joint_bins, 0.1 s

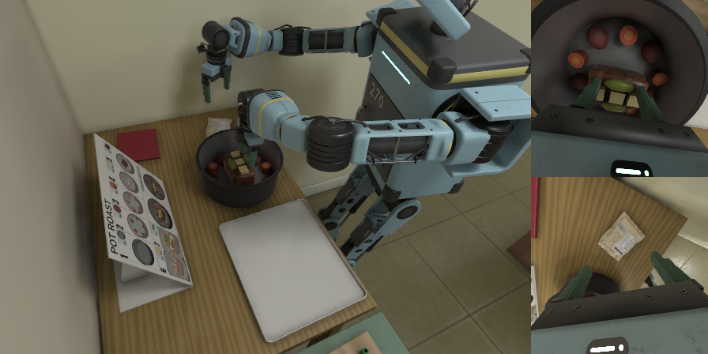R joints 75 34 -53 70 63 -105 65, 559 -308 174, 0 0 -100, -63 -78 0, 105. L joints 93 2 -103 71 88 -76 -94, 473 -36 102, 4 1 -100, -26 96 0, 63. Torso joints 519. Base. Camera 579 716 808, -16 -67 -72, -99 14 8

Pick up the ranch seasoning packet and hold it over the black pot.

125 127 130 126 126 130 145 255 135 131 132 133 133 123 129 146 128 128 128 128
